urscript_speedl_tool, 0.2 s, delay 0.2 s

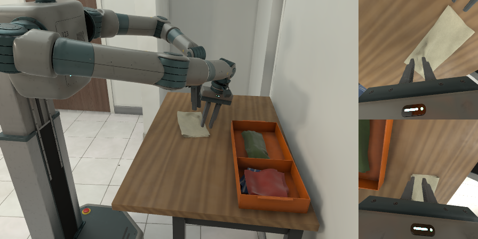R 116 563 1070, -23 97 6, -97 -22 -9, 26. L 82 562 1260, 2 100 2, -61 3 -79, 26. Base. Camera 625, 0 45 89, 100 1 0

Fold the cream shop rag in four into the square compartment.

speedl(in_tool([-0.004, 0.055, -0.023, 0.19, -0.11, 0.47]), a=5) # right
rq_move(187) # right
speedl(in_tool([0.019, -0.010, -0.033, -0.10, -0.06, -0.31]), a=5) # left
rq_move(187) # left
set_base([0.000, 0.000, 0.00])
